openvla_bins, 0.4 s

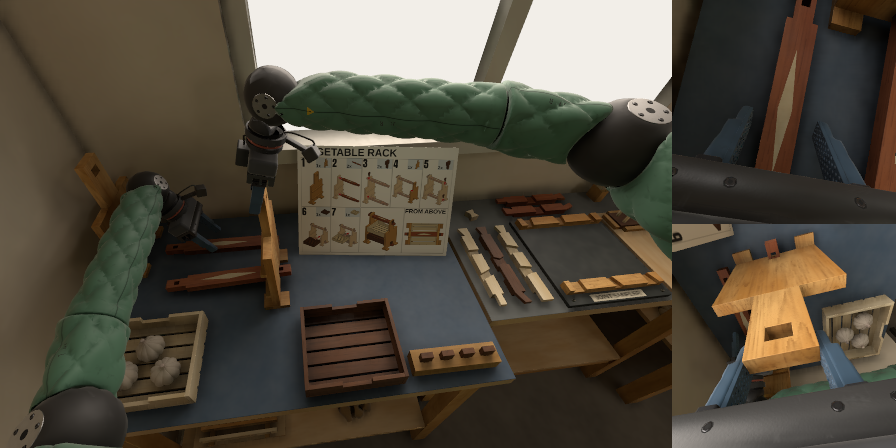R -161 -56 631, -29 69 66, 14 71 -69, 60. L -341 39 878, 47 57 68, 13 71 -69, 62. Camera 711, 2 -69 -72

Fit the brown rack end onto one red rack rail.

128 128 128 128 128 128 114 139 141 143 128 128 128 144
